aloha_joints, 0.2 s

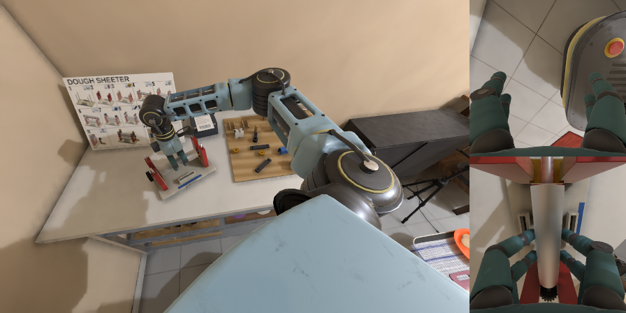R joints 90 36 -99 90 -89 81 62, 509 -146 880, 0 1 -100, -99 14 0, 29, tips 19 -22 130, 19 23 131, -19 23 130, -19 -22 131. L joints -13 22 -45 43 -163 18 -57, 93 290 373, 0 0 -100, 0 -100 0, 112, tips 19 66 131, 19 -66 131, -19 -66 131, -19 66 131. Torso joints 661. Base. Head -44 52. Camera 107 -53 1355, 44 -43 -78, -70 -72 0
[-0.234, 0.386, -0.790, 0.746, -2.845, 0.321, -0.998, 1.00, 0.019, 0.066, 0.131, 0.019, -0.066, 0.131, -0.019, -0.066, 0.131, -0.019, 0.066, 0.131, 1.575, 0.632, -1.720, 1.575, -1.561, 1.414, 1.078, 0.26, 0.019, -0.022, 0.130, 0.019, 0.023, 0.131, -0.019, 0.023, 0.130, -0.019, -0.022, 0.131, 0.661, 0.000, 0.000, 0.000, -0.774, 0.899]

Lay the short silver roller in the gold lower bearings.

[-0.234, 0.386, -0.790, 0.744, -2.845, 0.320, -0.998, 1.00, 0.019, 0.066, 0.131, 0.019, -0.066, 0.131, -0.019, -0.066, 0.131, -0.019, 0.066, 0.131, 1.570, 0.628, -1.723, 1.570, -1.563, 1.413, 1.078, 0.13, 0.019, 0.000, 0.122, 0.019, -0.013, 0.112, -0.019, -0.011, 0.113, -0.019, 0.012, 0.113, 0.661, 0.000, 0.000, 0.000, -0.774, 0.899]
